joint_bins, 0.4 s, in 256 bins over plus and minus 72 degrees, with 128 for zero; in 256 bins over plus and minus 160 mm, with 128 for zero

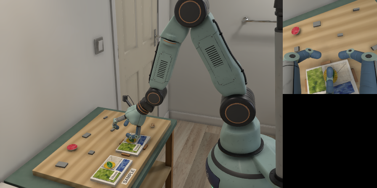R joints 25 12 143 0 -24 143, 376 -204 74, 55 -31 -77, -83 -33 -46, 48, tips 0 -32 132, 28 16 133, -28 16 133. Torso joints 214. Base. Camera 390 850 683, -9 -92 -39, -99 11 -3

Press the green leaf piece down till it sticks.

127 131 128 129 125 128 85 128 128 128 128 128 128 128 128 128 128 128 128 128
